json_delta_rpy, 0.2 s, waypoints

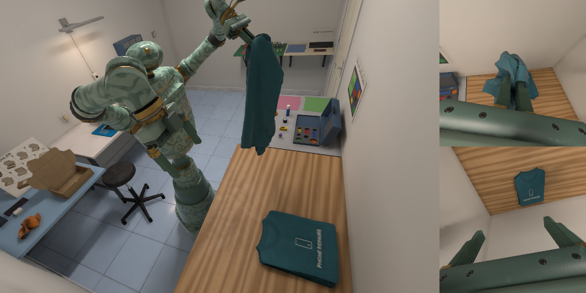R 492 -492 1544, 38 0 -93, -1 100 0, 110. L 538 39 1641, 77 -26 -59, -34 -94 -2, 10. Base. Camera 742 -780 1884, -35 66 -67, 93 35 -14

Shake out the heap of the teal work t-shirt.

{"right": {"position": {"x": -0.1, "y": 0.1, "z": 9.3}}, "left": {"position": {"x": -0.3, "y": 0.4, "z": 9.8}, "rotation": {"roll": -0.1, "pitch": -0.1, "yaw": -0.2}, "grip": 0.05}, "base": {"forward": -0.1, "left": -0.1, "turn_left": 0.0}}
